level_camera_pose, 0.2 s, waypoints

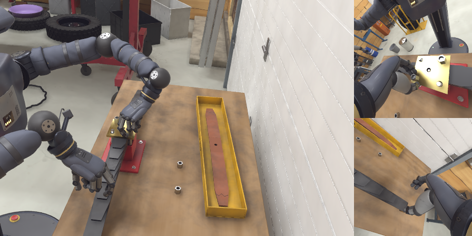R -168 691 715, 0 100 0, 99 0 -10, 61, tips 15 9 125, 24 85 126, 6 85 126, -10 40 66, -22 39 60. L -105 747 1075, 1 100 0, 81 -1 58, 26, tips 15 -26 125, 24 -67 125, 6 -68 125, -10 -40 64, -21 -39 58. Base. Camera 892, 5 53 85, 100 -8 0
R458673429500600500599500490061t500500500i500500500m500500500r500500500l500500500 L474687519501600500581499558026t500500500i500500500m500500500r500500500l500500500 B500500500

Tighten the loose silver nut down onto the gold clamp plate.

Ri500499500l501500499 L474687519501600501546499589027t500499500r500500501l500500502
